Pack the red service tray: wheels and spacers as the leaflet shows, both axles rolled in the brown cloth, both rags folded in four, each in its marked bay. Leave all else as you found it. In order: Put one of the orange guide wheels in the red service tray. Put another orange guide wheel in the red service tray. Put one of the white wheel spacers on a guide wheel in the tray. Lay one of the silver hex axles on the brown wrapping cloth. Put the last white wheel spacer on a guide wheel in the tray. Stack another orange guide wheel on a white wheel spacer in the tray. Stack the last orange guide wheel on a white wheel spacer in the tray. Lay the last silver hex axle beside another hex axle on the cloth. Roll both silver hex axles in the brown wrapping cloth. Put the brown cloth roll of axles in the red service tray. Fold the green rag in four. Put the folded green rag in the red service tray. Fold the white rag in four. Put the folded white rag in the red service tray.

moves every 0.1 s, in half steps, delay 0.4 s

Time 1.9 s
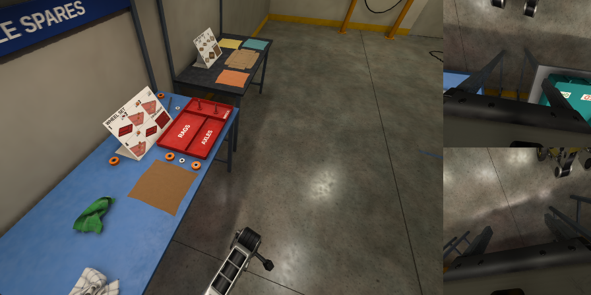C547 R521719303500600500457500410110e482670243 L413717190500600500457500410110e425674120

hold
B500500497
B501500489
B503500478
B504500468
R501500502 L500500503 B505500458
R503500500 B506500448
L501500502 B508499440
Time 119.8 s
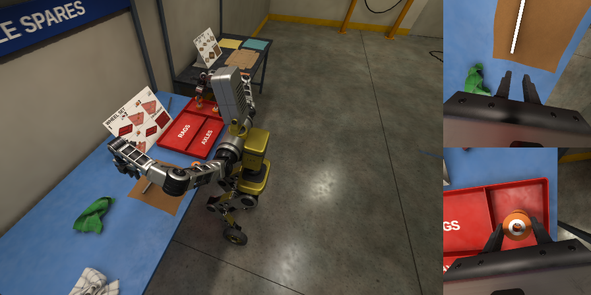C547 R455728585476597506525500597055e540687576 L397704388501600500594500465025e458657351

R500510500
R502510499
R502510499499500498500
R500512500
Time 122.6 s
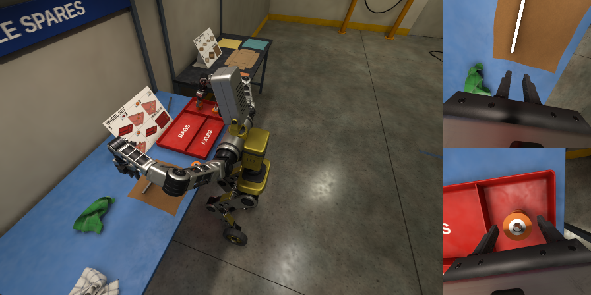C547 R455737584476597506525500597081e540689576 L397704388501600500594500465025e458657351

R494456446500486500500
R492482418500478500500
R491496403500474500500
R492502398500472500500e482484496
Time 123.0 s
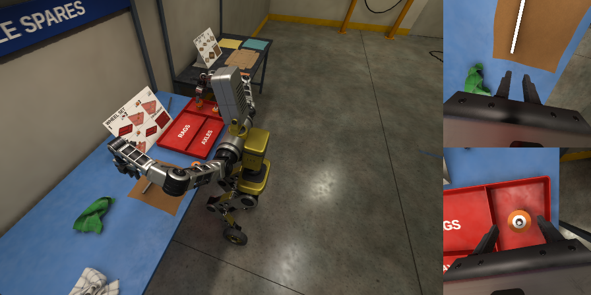C547 R455726583476597506524500597081e540687576 L397704388501600500594500465025e458657351

R492502398500472500500
R493500399500474500500
R490502399499474498500
R490502399497474500500
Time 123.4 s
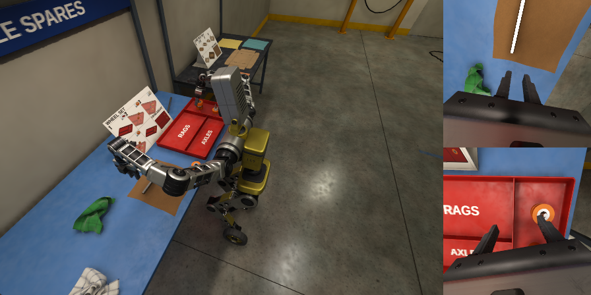C547 R454722565475597502508500600081e537685576 L397704388501600500594499465025e458657351

R492500398498474501500
R493500399500472500500
R493502399500472500500e447472480
R493502399498474501500
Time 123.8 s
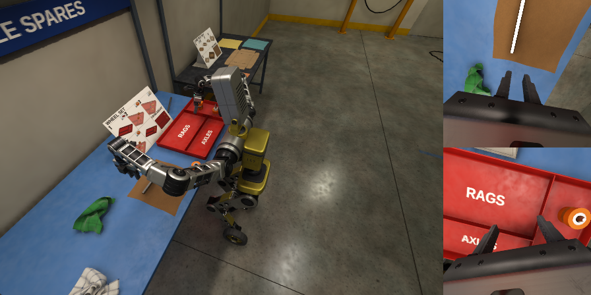C547 R452722543476597497487500599081e531681575 L397704388501600500594500465025e458657351

R499502400498474501500
R503506399500472500500
R507508398500472500500
R512510400499472498500
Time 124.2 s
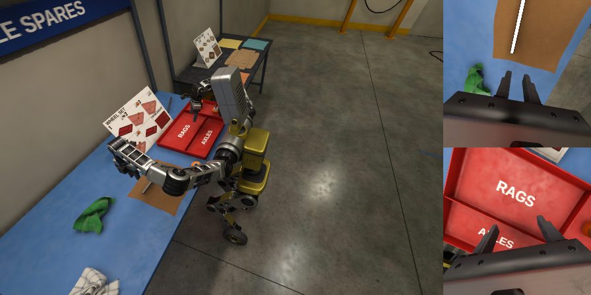C547 R451723520477597493467499594081e520677571 L397704388501600500594499465025e459657351

R512508400497472500500e441482457
R512510400498472501500
R512510400500472500500
R512508400500472500500
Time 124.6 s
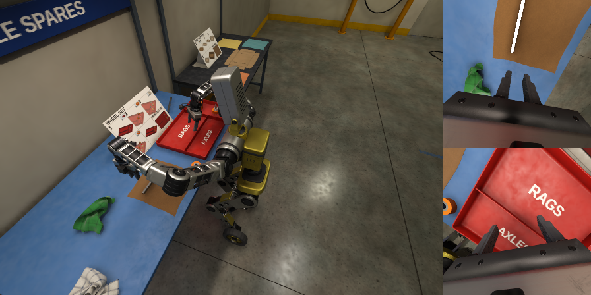C547 R452724498479597488448499586081e507673565 L397704388501600500594500465025e458657351

R512508400498472501500
R512510400498472501500
R512510400499472498500
R513514402499474498500e453496420
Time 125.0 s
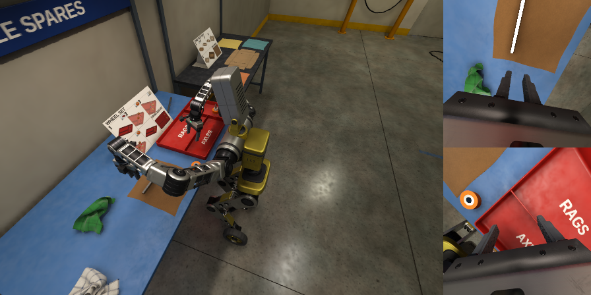C547 R454726476482597484431500573081e493669554 L397704388501600500594500465025e459657351

R516530412498480501500
R518546428498488501500
R514546449
R510536470
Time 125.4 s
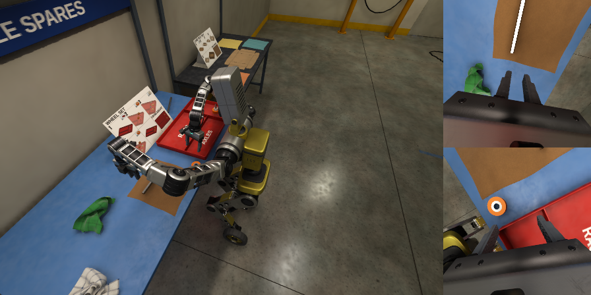C547 R457728454487597480418500557081e480668538 L397704388501600500594500465025e459657351

R506520488
R502508496
hold
hold
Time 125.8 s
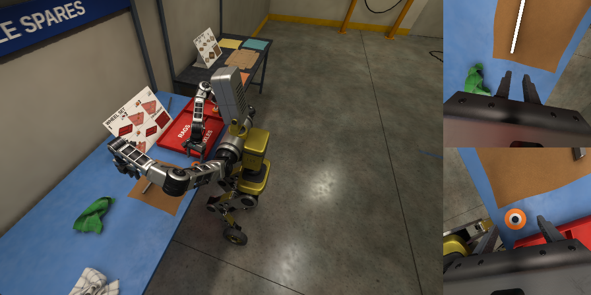C547 R460737440488597479413500550081e473670523 L397704388501600500594499465025e458657351

R500506500
R500516500
R500524500
R499530498
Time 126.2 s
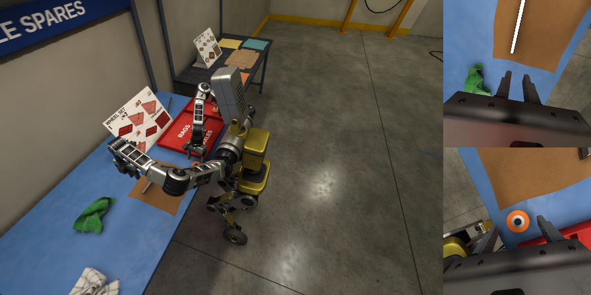C547 R461739439488597478414500550081e472671521 L397704388501600500594500465025e458657351

R499532498
R499532498
R499524498
R499516498
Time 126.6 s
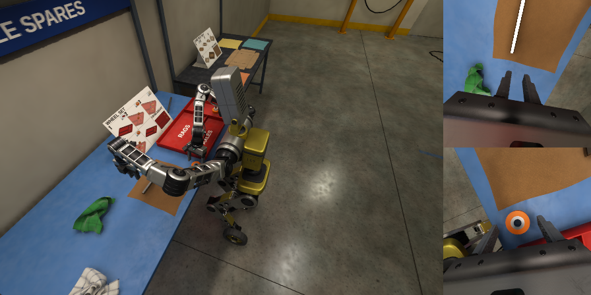C547 R461743439488597479414500550081e471672521 L397704388501600500594500465025e458657351

R500508500
hold
hold
R500500500
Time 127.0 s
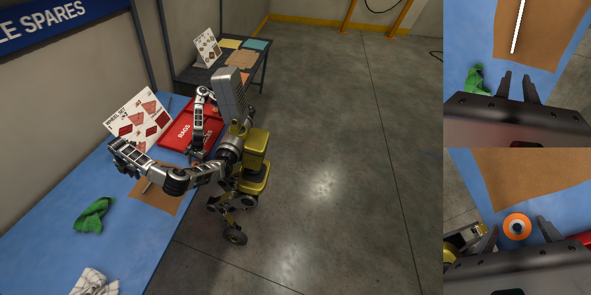C547 R461749438488597478414500550081e470675520 L397704388501600500594500465025e458657351

R500500500500500500492
hold
R500500500500500500492
hold
R500500500500500500492
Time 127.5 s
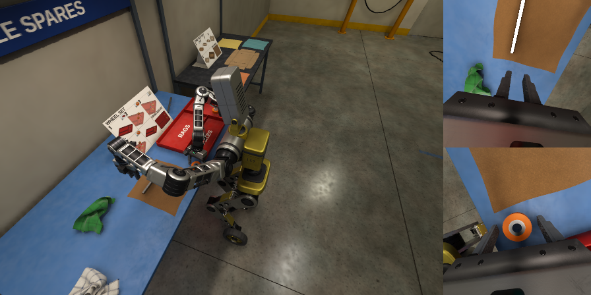C547 R461750438488597478414500550081e469676520 L397704388501600500594500465025e458657351

hold
R500500500500500500492
hold
hold
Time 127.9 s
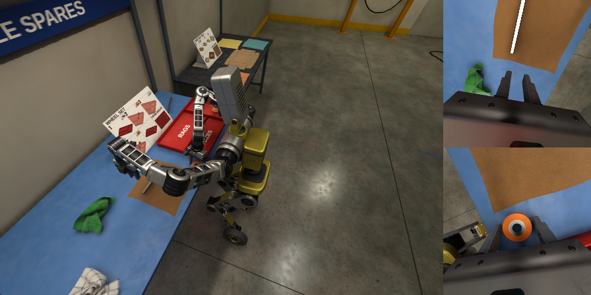C547 R461750438488597478414500550058e469676520 L397704388501600500594500465025e458657351

hold
R500476500500500500492
R500452500
R499434508
R499428521500504500500
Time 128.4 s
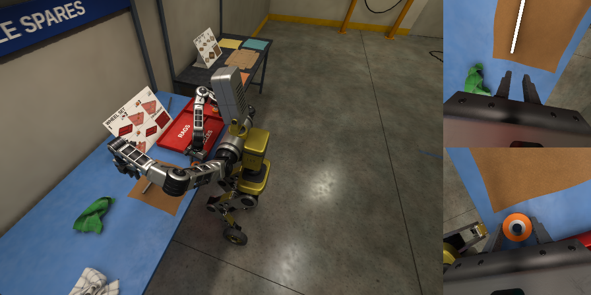C547 R461750438488597478414500550055e469676520 L397704388501600500594500465025e458657351

R498444550500512500500
R497468578500520500500
R495480592500522500500
R496484596502522499500e551490579
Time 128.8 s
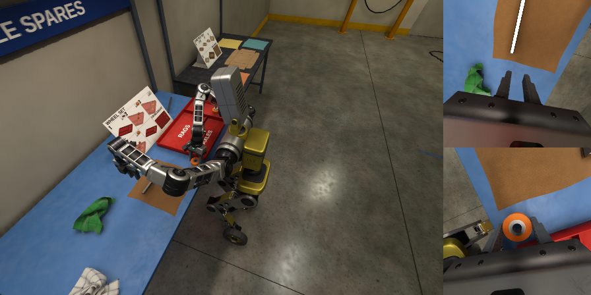C547 R460739440487597478414500551055e471672521 L397704388501600500594500465025e458657351

R494486598502524499500
R494486598501524502500
R496486596500522500500
R496484596502522499500
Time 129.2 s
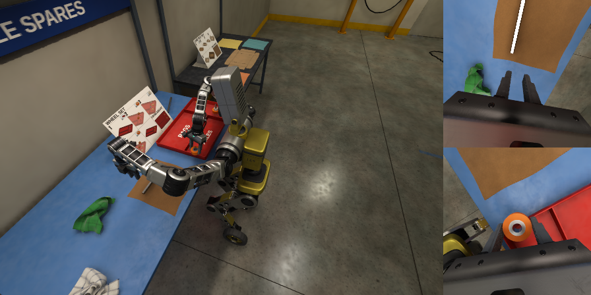C547 R460731457484597480422500562055e479668536 L397704388501600500594500465025e458657351

R496484596502524499500
R494486598502524499500
R494486598503522500500e571512546
R496484596501522502500e573510539
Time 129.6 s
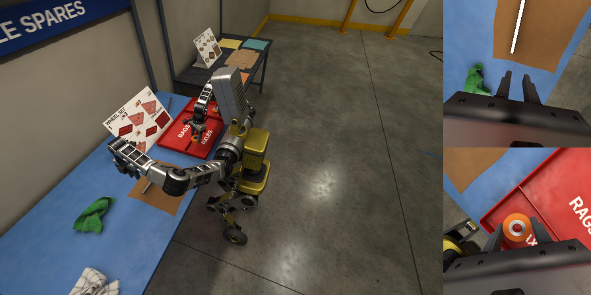C547 R459728478481597483434500575055e492669553 L397704388501600500594500465025e458657351

R503486596500524500500
R512488594500524500500
R527492590502524499500
R540494588502526499500
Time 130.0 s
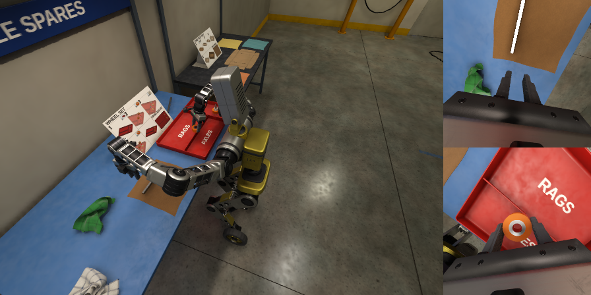C547 R458725500479597488448500586055e508672565 L397704388501600500594500465025e459657351

R544496587500526500500
R544496587500524500500
R544494587502524499500
R543494588503524500500
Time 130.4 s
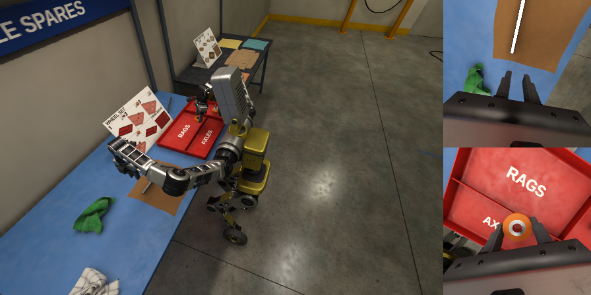C547 R462723520477597491465500594055e525677573 L397704388501600500594499465025e458657351

R543494588501524502500
R544496587500526500500
R544496587502526499500
R544496587502524499500
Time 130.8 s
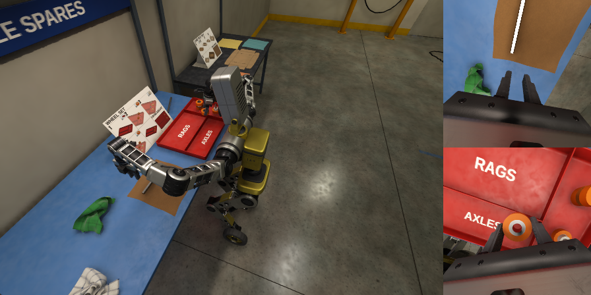C547 R471722539476597496483500599055e544686576 L397704388501600500594499465025e458657351

R542500584500524500500
R536508573500522500500
R524518547502514499500e524520489
R511524521e514518492
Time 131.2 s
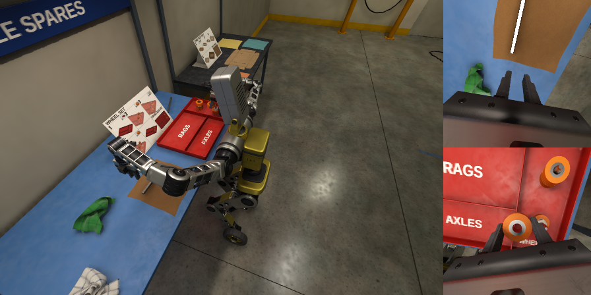C547 R481721559475597501502500600055e558694574 L397704388501600500594499465025e458657351

R502516506
hold
hold
hold
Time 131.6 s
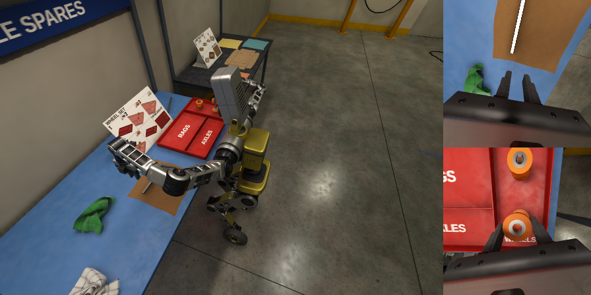C547 R488724572476597504515500599055e567700571 L397704388501600500594500465025e458657351

R500502500
R500506500
R500510500
R500510500
R500510500
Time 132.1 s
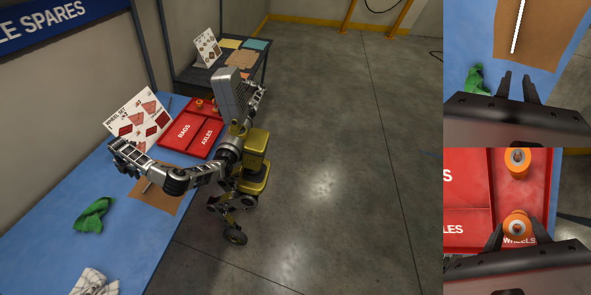C547 R488726572476597504515500599055e568701571 L397704388501600500594500465025e459657351

R500510500
R500512500
R500512500
R500510500
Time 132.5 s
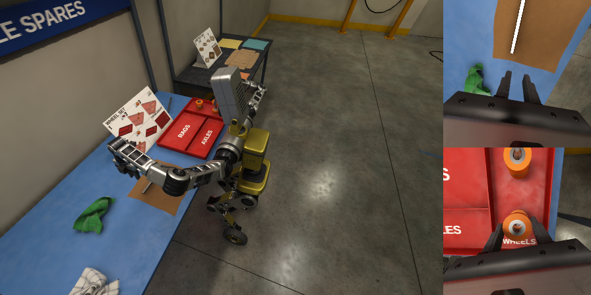C547 R488728572476597504515500599055e568701571 L397704388501600500594500465025e459657351

R502510499
R502510499
R500510500
R500510500
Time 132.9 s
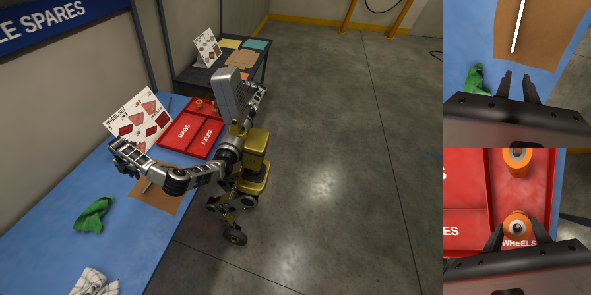C547 R488730572476597504515499599055e569702570 L397704388501600500594500465025e459657351

R500510500
R500510500
R500510500
R500510500498502501500
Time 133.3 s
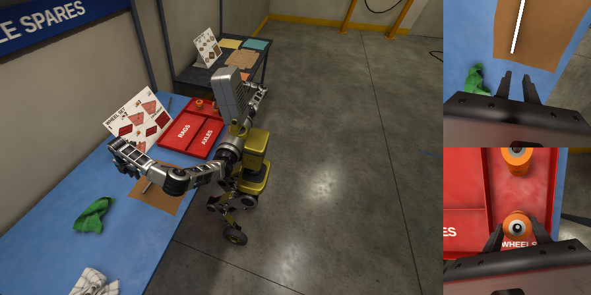C547 R488733572476597504515500599055e570702570 L397704388501600500594500465025e459657351

R500510500
R502510499500500500500
R502510499
R500510500
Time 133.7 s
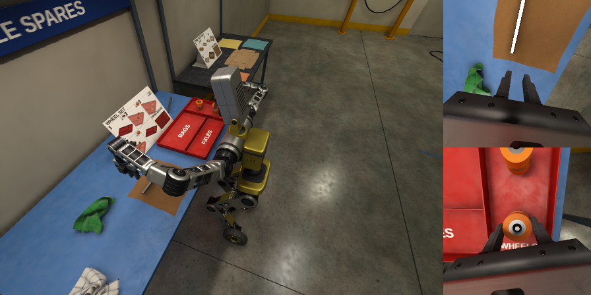C547 R488735572476597504515500599055e570702569 L397704388501600500594500465025e459657351

hold
R500500500
hold
hold
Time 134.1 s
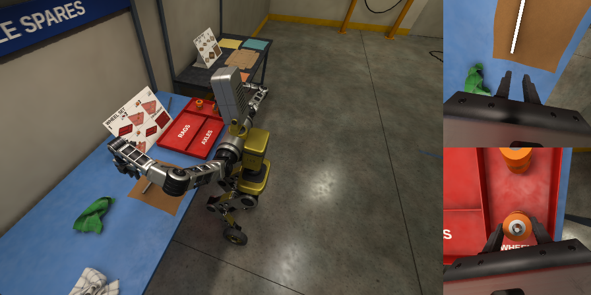C547 R488737572475597504515500599055e571703569 L397704388501600500594500465025e459657351

hold
hold
hold
R500500500500500500525
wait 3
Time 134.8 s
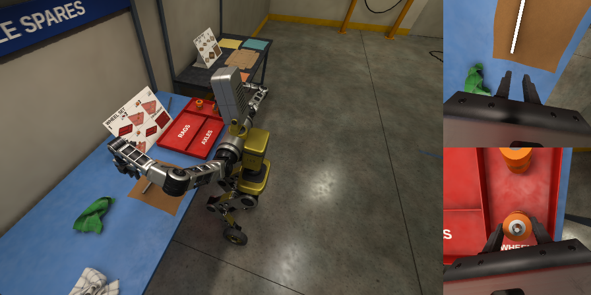C547 R488737572475597504515500599055e571703569 L397704388501600500594500465025e459657351

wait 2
R500470500
R500442500
R500432500
R500436500
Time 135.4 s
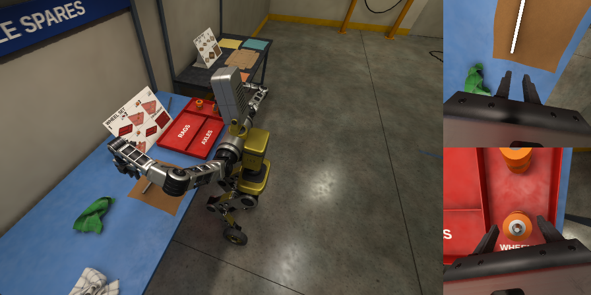C547 R488737572475597504515500599080e571703569 L397704388501600500594500465025e459657351

R500460500
hold
hold
hold
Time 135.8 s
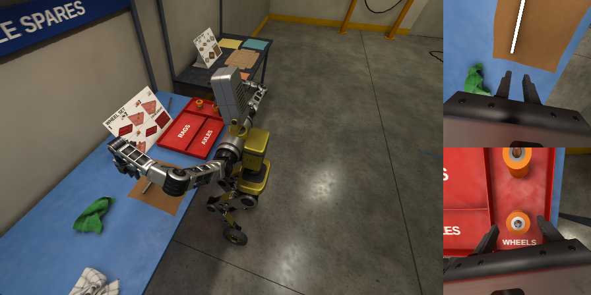C547 R488727572475597504515500599080e569701570 L397704388501600500594500465025e459657351

R488500501500492497492
R475500507500482497500
R463500511502474496492
R454500513502468496500
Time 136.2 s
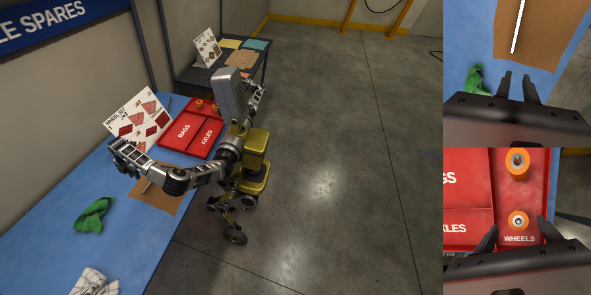C547 R488722572475597504515500599080e567700571 L397704388501600500594500465025e459657351

R451500512501464494492
R453500514502464493500
R453500514504466495492
R451500515502466496500
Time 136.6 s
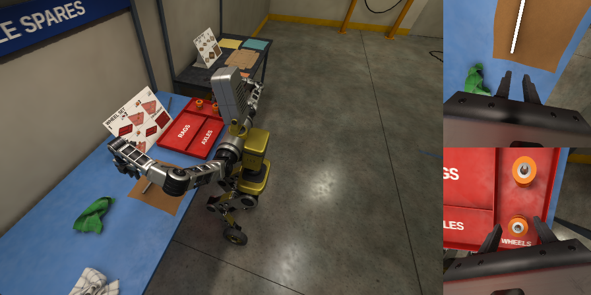C547 R482722574478597501500499600067e562697573 L397704388501600500594500465025e459657351

R451500515501464494492e447470503
R451498515502464493500e443474501
R453496514504464495492e439480499
R453502514504464495500e439482496
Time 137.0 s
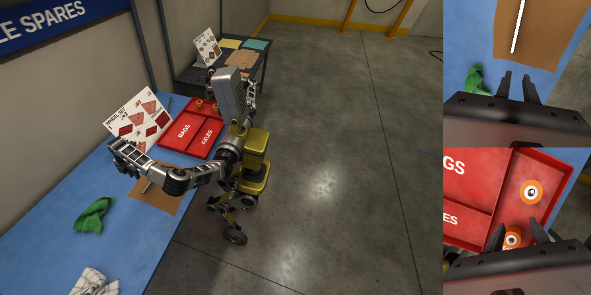C547 R471722577482598497473499596051e551692576 L397704388501600500594500465025e459657351

R453500514502466496492
R453500514502466496500
R451504512504466499500
R452506509508466504500
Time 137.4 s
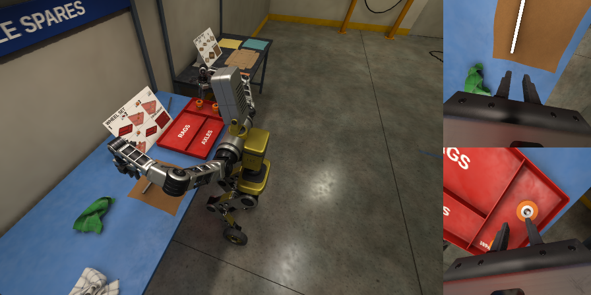C547 R462722580488599494451499587035e538686576 L397704388501600500594500465025e459657351

R452508509509464508500
R452508509509464508500
R452508509508466507500
R453510508508466507500
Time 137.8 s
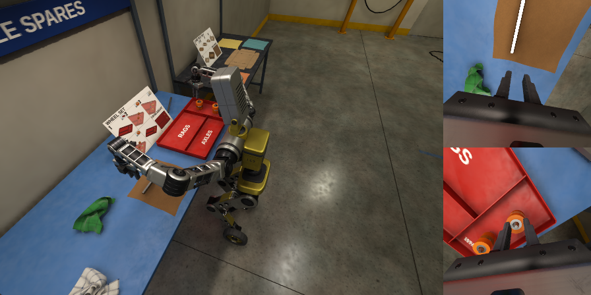C547 R450722583492599494428499569027e525683574 L397704388501600500594500465025e459657351

R453510508509466508500
R452508509509466508500
R450508508508466507500
R452510507508466507500
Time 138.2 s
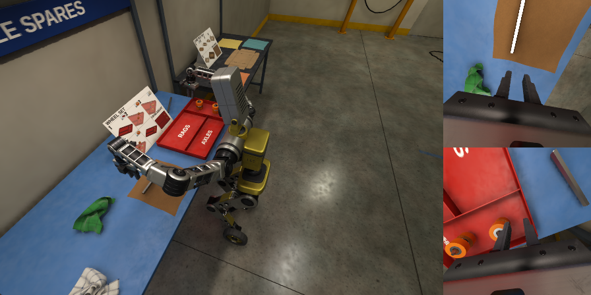C547 R440724584489599496414492550027e516683572 L397704388501600500594500465025e459657351

R450510508506466508500
R453508508506468508500
R464506505508474507500
R475504504505482504500
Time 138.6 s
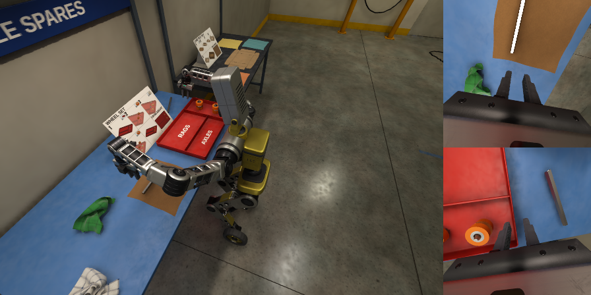C547 R429726586484599499404484522027e507684568 L397704388501600500594500465025e459657351

R487502503502490503500
hold
hold
hold
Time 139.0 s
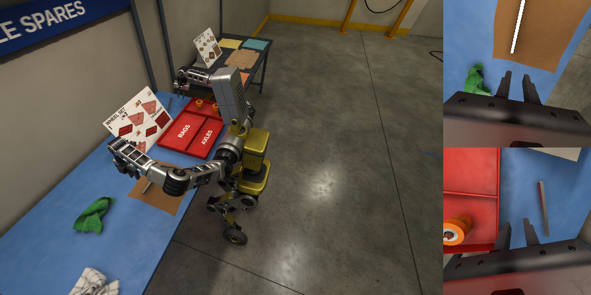C547 R420728588479598499402479499027e499685564 L397704388501600500594500465025e459657351

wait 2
B501500500
B502500500
B504500500
B505500500
B506500500
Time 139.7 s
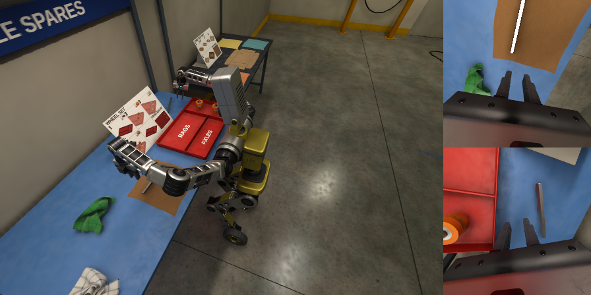C547 R419728588478598499403478496027e497685563 L397704388501600500594500465025e459657351

B507500500
B508500500
B508500500
B509500500
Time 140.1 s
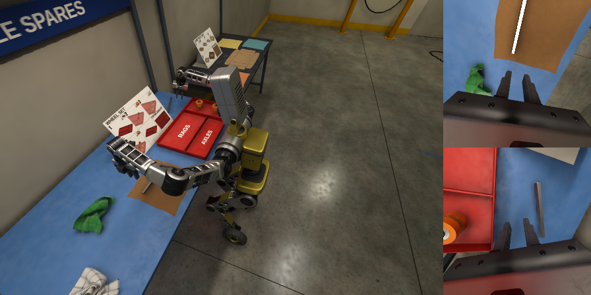C547 R417728588478598499403478497027e496685564 L396704388501600500594500465025e457657352

B510500500
B510500500
B510500500
B510500500
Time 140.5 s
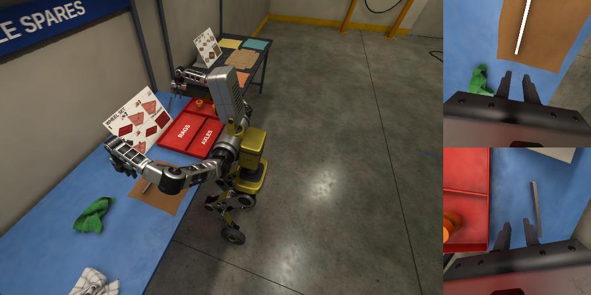C547 R414728590478598499403478497027e493685565 L393704389501600500594500465025e454657353

B511500500
B510500500
B510500500
B509500500
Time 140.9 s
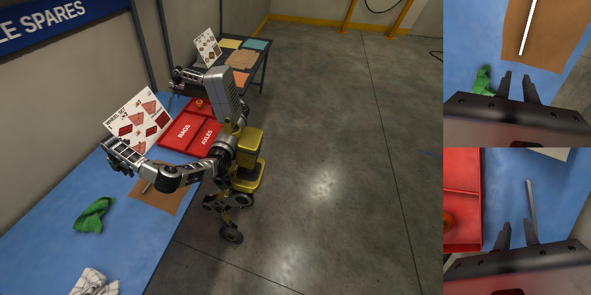C547 R410728591478598499403478497027e489685566 L389704391501600500594500465025e450657354

B509500500
B508500500
B507500500
B506500500
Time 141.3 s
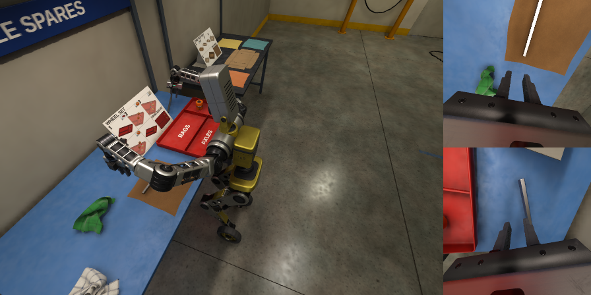C547 R406728593478598499403478497027e485685568 L384704393501600500594500465025e446657356

B505500500
B504500500
B503500500
hold
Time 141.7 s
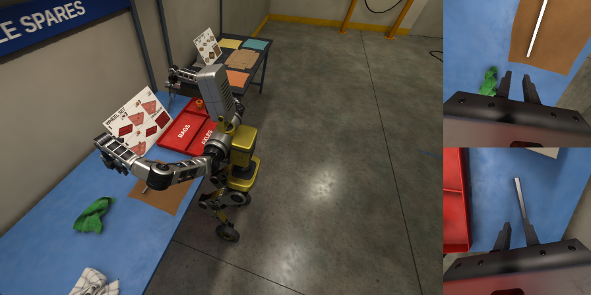C547 R402728594478598499403478497027e481685569 L381704394501600500594499465025e442657357

hold
hold
hold
hold
